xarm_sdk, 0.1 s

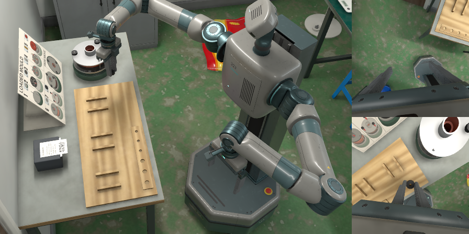R 466 -503 170, 0 1 -100, -92 -39 0, 27. L 470 282 294, 0 0 -100, 0 -100 0, 128. Base. Camera 1098 757 1608, -39 -47 -79, -80 60 3
right.set_servo_cartesian([465.7, -503.2, 170.0, -179.7, 0.4, -66.8])
right.set_gripper_position(182)
left.set_servo_cartesian([469.6, 282.1, 293.6, -179.9, 0.1, 0.0])
left.set_gripper_position(850)
base.move(0.0, 0.0, 0.0)

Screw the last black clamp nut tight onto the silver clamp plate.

right.set_servo_cartesian([461.0, -571.1, 180.2, -179.9, 0.0, -40.0])
right.set_gripper_position(116)
left.set_servo_cartesian([469.7, 281.9, 293.6, -179.9, 0.1, 0.0])
